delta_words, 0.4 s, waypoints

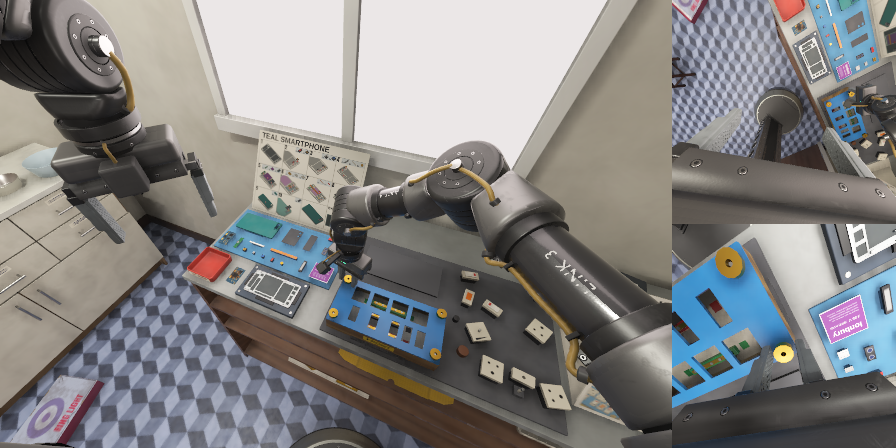R 35 661 413, 0 100 0, -79 0 61, 31. L -239 269 265, 0 100 0, 90 0 43, 110. Base. Camera 1535, 0 72 69, 100 0 0

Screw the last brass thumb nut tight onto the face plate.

R right 0 tipaway 0 close 17 L right 0
